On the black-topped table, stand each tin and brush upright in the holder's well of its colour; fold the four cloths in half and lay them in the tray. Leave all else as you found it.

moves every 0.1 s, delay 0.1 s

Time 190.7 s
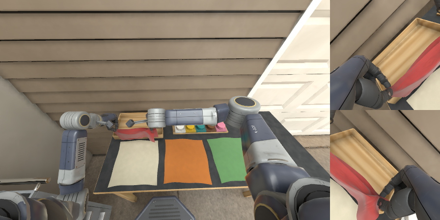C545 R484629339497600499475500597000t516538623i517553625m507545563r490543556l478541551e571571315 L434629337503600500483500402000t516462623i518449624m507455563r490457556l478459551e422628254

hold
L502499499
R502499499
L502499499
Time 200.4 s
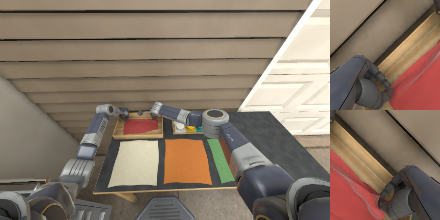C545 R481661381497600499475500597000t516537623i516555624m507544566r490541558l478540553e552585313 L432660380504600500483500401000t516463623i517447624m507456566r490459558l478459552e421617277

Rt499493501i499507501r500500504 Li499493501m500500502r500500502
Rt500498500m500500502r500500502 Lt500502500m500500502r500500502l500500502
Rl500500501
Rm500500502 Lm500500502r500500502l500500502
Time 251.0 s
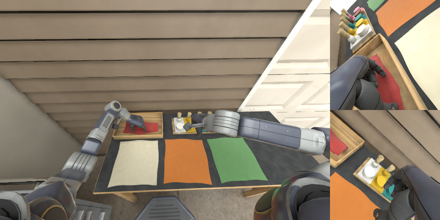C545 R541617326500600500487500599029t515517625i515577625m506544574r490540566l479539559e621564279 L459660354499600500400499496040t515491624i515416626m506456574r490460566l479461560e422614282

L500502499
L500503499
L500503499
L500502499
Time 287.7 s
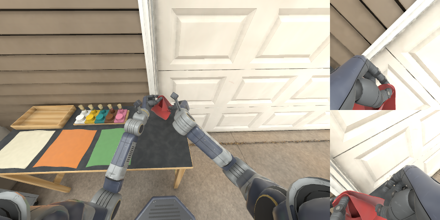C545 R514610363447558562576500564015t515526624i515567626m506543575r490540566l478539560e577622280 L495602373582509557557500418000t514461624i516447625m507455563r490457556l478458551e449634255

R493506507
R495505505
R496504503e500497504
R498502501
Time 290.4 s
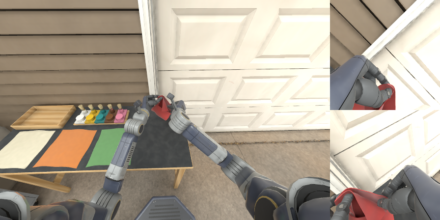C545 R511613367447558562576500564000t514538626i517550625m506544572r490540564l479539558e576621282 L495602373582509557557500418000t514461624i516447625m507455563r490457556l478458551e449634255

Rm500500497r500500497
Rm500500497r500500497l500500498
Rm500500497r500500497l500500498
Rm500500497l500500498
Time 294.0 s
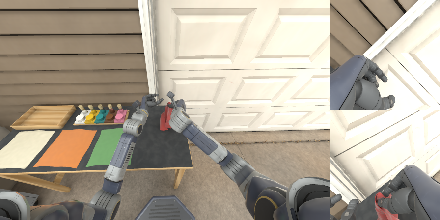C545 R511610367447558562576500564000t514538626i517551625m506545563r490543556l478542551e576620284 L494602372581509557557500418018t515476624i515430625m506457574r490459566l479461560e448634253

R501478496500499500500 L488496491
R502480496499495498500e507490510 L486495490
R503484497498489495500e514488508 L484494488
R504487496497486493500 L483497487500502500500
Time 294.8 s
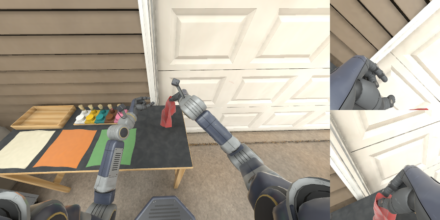C545 R512597364441567545558496582000t513539626i517550625m506545563r490543556l478542551e583611291 L481601363584511553553501415018t515476624i515430625m506457574r490459566l479461560e446635245

R504486494497485494500e515483507 L485512490498511506500
R503486494497485493500e515481508 L485512489498511505500
R504486495497486493500e512481508 L485513489498511505500
R503486495497486493500e510481508 L486513489498511506500
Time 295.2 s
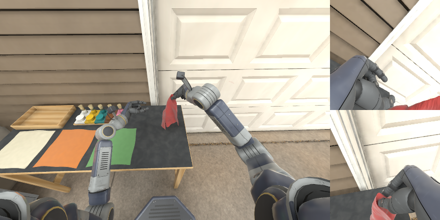C545 R514591361440575528537495593000t513539626i517550625m506545563r490543556l478542551e589604294 L475607358590520539539501408018t515476624i515430625m506457574r490459566l479461560e445635245

R503486494497485494500e509481508 L486512490498511506500
R503486494497485494500 L487511491499510505500
R503487495497487494500 L489510491499508504500
R502489495498489495500 L491508492499507504500e490498505
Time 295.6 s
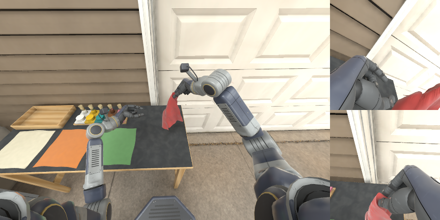C545 R516585359443582511515497599000t512539625i517550625m506545563r490543556l478542551e593596297 L469613353593528523524502403018t515476624i515430625m506457574r490459566l479461560e443635247

R501490495498490496500 L492507494498506503500
R501492496498492496500 L493506495499505502500
R501494497499494497500 L495504496499505502500
R501496498500496499500 L496502497
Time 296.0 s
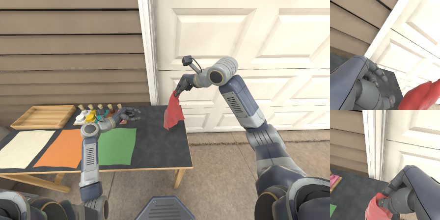C545 R517581357449586500500500600000t512539625i517550625m506545563r490543556l478542551e594590300 L466616350593533514515501401018t515476624i515430625m506457574r490459566l479461560e440634249

L498501498500501501500
L500500498
R500499499500500500500
hold
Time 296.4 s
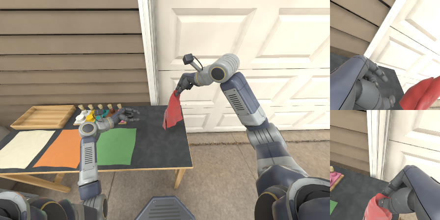C545 R517581356450586498497500600000t512539625i517550625m506545563r490543556l478542551e594589300 L464617350593534511512500401018t515476624i515430625m506457574r490459566l479461560e439634249

hold
hold
hold
L501499499
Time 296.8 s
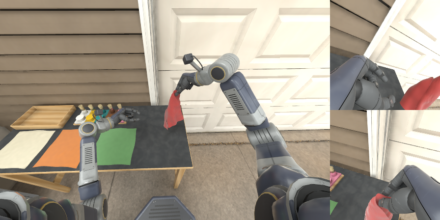C545 R517581357450586498496500600000t512539625i517550625m506545563r490543556l478542551e594589300 L465617350593534511512500401018t515476624i515430625m506457574r490459566l479461560e439634249

hold
hold
hold
hold
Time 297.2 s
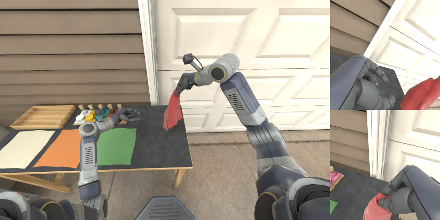C545 R517581357450586498496500600000t512539625i517550625m506545563r490543556l478542551e594589300 L465617350593534511512500401018t515476624i515430625m506457574r490459566l479461560e439634249

hold
hold
hold
hold
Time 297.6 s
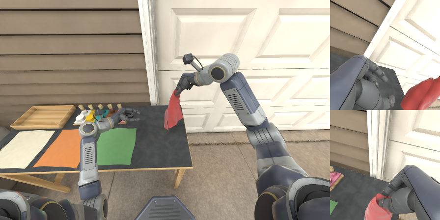C545 R517581357450586498496500600000t511539625i517550625m506545563r490543556l478542551e594589300 L465617350593534511512500401018t515476624i515430625m506457574r490459566l479461560e439634249

hold
Rt505517495
hold
hold
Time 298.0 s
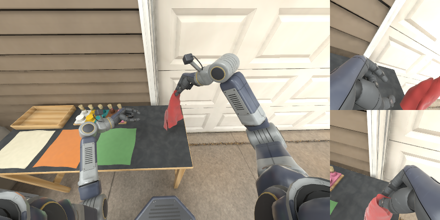C545 R517581357450586498496500600000t511540625i517550625m506545563r490543556l478542551e594589300 L465617350593534511512500401018t515476624i515430625m506457574r490459566l479461560e439634249

hold
hold
hold
hold
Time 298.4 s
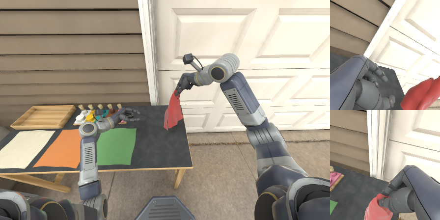C545 R517581357450586498496500600000t511540625i517550625m506545563r490543556l478542551e594589300 L465617350593534511512500401018t515476624i515430625m506457574r490459566l479461560e439634249

hold
hold
hold
hold
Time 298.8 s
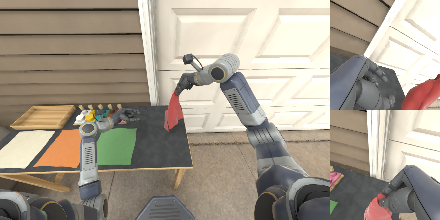C545 R517581357450586498496500600000t511540625i517549625m506545563r490543556l478542551e594589300 L465617350593534511512500401018t515476624i515430625m506457574r490459566l479461560e439634249

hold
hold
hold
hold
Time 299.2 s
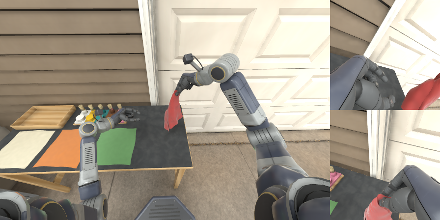C545 R517581357450586498496500600000t510540625i517549625m506545563r490543556l478542551e594589300 L465617350593534511512500401018t515476624i515430625m506457574r490459566l479461560e439634249

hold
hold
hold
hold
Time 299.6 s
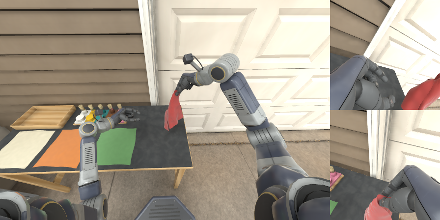C545 R517581357450586498496500600000t510540625i517549625m506545563r490543556l478542551e594589300 L465617350593534511512500401018t515476624i515430625m506457574r490459566l479461560e439634249

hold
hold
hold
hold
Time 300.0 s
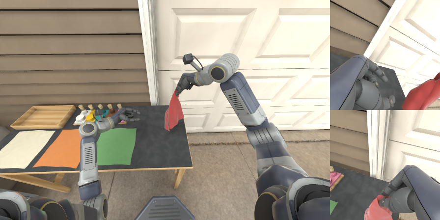C545 R517581357450586498496500600000t510541625i517549625m506545563r490543556l478542551e594589300 L465617350593534511512500401018t515476624i515430625m506457574r490459566l479461560e439634249

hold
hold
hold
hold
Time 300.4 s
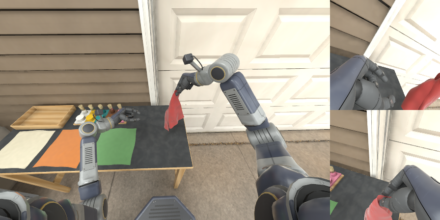C545 R517581357450586498496500600000t510541625i517549625m506545563r490543556l478542551e594589300 L465617350593534511512500401018t515476624i515430625m506457574r490459566l479461560e439634249

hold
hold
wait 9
R499500500500503500500 L501500499500498500500t500503500i500497500
R497501502500506500500 L502500498500495501500t500504500i500495500
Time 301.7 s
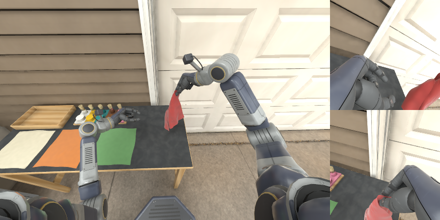C545 R517581357450586499497500600000t510541625i517549625m506545563r490543556l478542551e594589300 L465617350593534512512500401018t515476624i515430625m506457574r490459566l479461560e439634249

R495501503500509500500 L503500496500492501500i500496500m500499500
R495501505500511500500 L504500496499491501500
R494502506500513500500 L505502496499489502500
R492502508500515500500 L505502496499488502500
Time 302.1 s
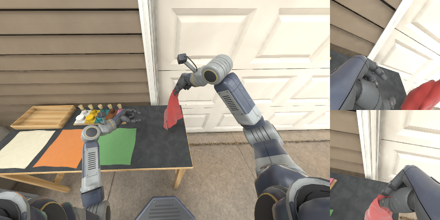C545 R515581359450586506512500599000t510540625i517549625m506545563r490543556l478542551e592588302 L466618349590536522524500403024t515480624i515426625m506456574r490459566l479461560e443635245

R492502508500516499500e489492510 L505502495499487502500
R492502508500516499500e487489511 L506501495499486502500
R492502508500516500500 L507501495500486502500
R492502508501516500500 L508501496500486502500
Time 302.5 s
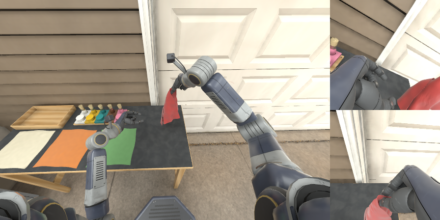C545 R511583364454587518538500593000t510540625i517549625m506545563r490543556l478542551e585584307 L469619348582540542546499411024t515480624i515426625m506456574r490459566l479461560e451636234

R492503508501517500500 L509501498499486502500
R491503508500517500500 L511501499499486502500
R491503508500516500500 L513501500499486502500
R492502509500516500500 L514501501498486502500
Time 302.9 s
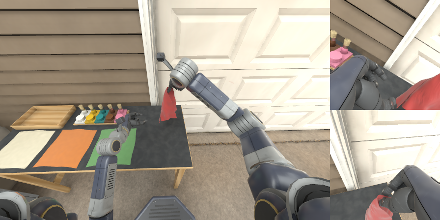C545 R508584368459587529557500582000t511540625i517549625m506545563r490543556l478542551e578583311 L472620349572542556561500421024t515480624i515426625m506456574r490459566l479461560e453635229

R492502508500516500500e476489509 L516500502497486502500
R491503508500516500500e476489508 L517500503497486502500
R491502509500516500500 L518500505498486502500
R491503509500516500500 L518499506498486502500
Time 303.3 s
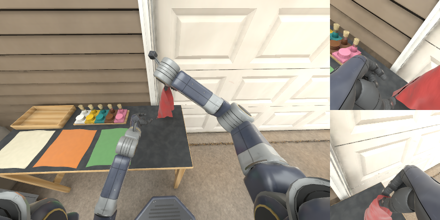C545 R504586374468587538577500563000t511540625i517549625m506545563r490543556l478542551e565578315 L480620351556547568578499437024t515480624i515426625m506456574r490459566l479461560e448636235

R492503509500516500500 L519499505498486502500
R492503508500516500500 L519499505498486501500
R492502508500516500500 L518499505499487501500
R492501508500515500500 L517499504499488501500
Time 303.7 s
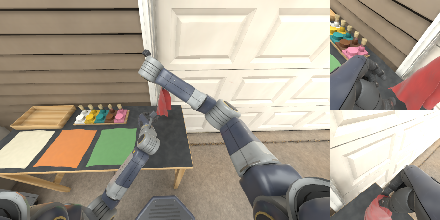C545 R501587377477587544589501545000t511540625i517549625m506545563r490543556l478542551e556576316 L487620353541550576588499453024t515480624i515426625m506456574r490459566l479461560e446635248

R493501506501513500500 L515499504498490501500
R494501505501511500500 L512499503498492501500
R496501504500508500500 L509499502499494501500
R497501502500506500500 L506499501499495501500
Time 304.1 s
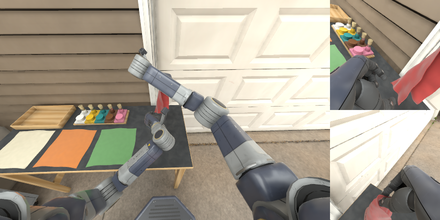C545 R499588381486587548596500528000t511540625i517549625m506545563r490543556l478542551e545572315 L492620355529552580594500466024t515480624i515426625m506456574r490459566l479461560e448631263

L504500500
L502500499
hold
hold
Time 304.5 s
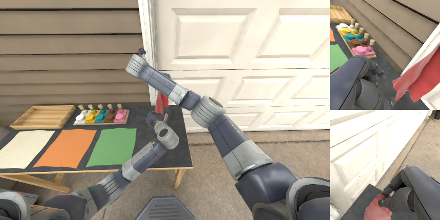C545 R498588382488587549597500524000t511540625i517549625m506545563r490543556l478542551e541571315 L494620356526553581595500469024t515480624i515426625m506456574r490459566l479461560e450630266

hold
hold
hold
hold
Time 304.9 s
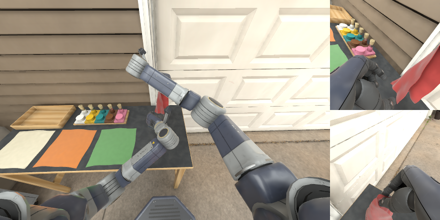C545 R498588382488587549597500524000t511540625i517549625m506545563r490543556l478542551e541571315 L494620356526553581595500469024t515480624i515426625m506456574r490459566l479461560e450630266

hold
hold
hold
hold
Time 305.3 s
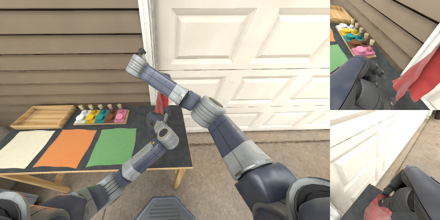C545 R498588382488587549597500524000t511540625i517549625m506545563r490543556l478542551e541571315 L494620356526553581595500469024t515480624i515426625m506456574r490459566l479461560e450630266

hold
hold
hold
hold
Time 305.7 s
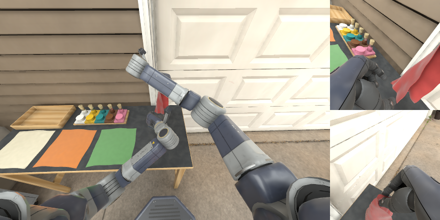C545 R498588382488587549597500524000t511540625i517549625m506545563r490543556l478542551e541571315 L494620356526553581595500469024t515480624i515426625m506456574r490459566l479461560e450630266

L503502501500498500500
L506504504500495500500
L508506507500493500500
L510508509500492500500
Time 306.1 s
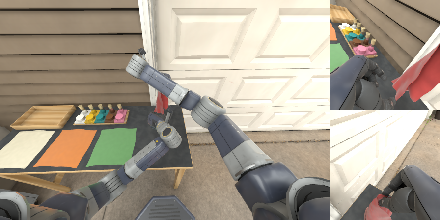C545 R498588382488587549597500524000t511540625i517549625m506545563r490543556l478542551e541571315 L495622358522553582596500474024t515480624i515426625m506456574r490459566l479461560e452629269

L511510512500491500500
L510511514500492500500
L506511515500495500500
L502511515e503492511
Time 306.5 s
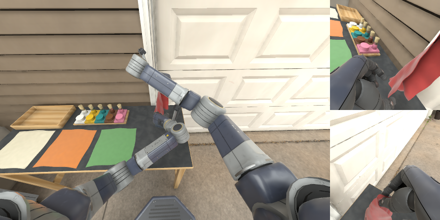C545 R498588382488587549597500524000t511540625i517549625m506545563r490543556l478542551e541571315 L499626364512553584599501485024t515480624i515426625m506456574r490459566l479461560e458624276

L501509514
L501507512
L501505508
L500504506
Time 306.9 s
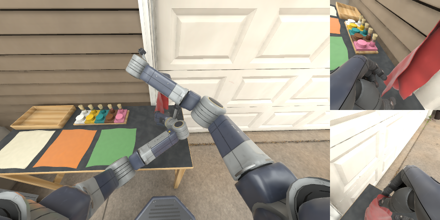C545 R498588381488587549597500524000t511540625i517549625m506545563r490543556l478542551e541571315 L499631370511553584599500486024t515480624i515426625m506456574r490459566l479461560e460622280

hold
hold
hold
L500499499
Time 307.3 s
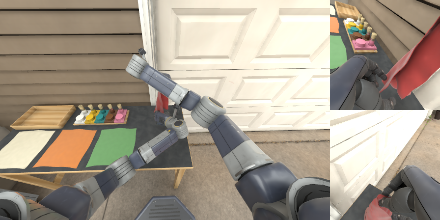C545 R498588381488587549597500524000t511540625i517549625m506545563r490543556l478542551e541571315 L499632371512553584599500486024t515480624i515426625m506456574r490459566l479461560e460621280

hold
hold
hold
Lt500494500i500505500
hold
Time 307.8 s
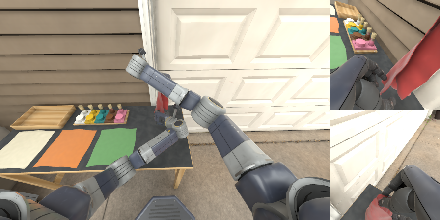C545 R498588382488587549597500524000t511540625i517549625m506545563r490543556l478542551e541571315 L499632371512553584599500486024t515480624i515426625m506456574r490459566l479461560e460621280

Li500505500
Lt500496500i500505500
Lt500496500i500505500
Li500505500
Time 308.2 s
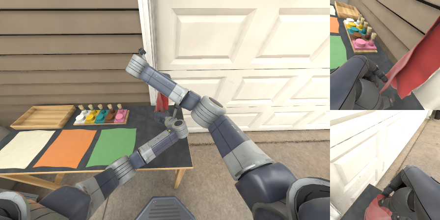C545 R498588382488587549597500524000t511540625i517549625m506545563r490543556l478542551e541571315 L499632371512553584599500486014t515473624i515432626m506456574r490459566l479461560e460621280

Lt500496500i500506500
Lt500496500i500505500
Lt500496500i500506500
Lt500496500i501506500
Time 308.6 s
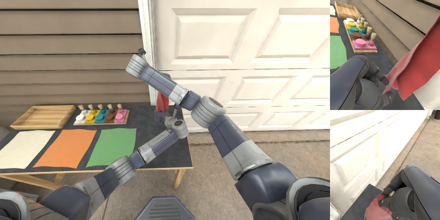C545 R498588382488587549597500524000t511540625i517549625m506545563r490543556l478542551e541571315 L499632371512553584599500486006t515469624i515439626m506456574r490459566l479461560e460621280

Lt500496500i501506500
Lt500496500i501506500
Lt500496500i501506499
Lt500496500i501506499
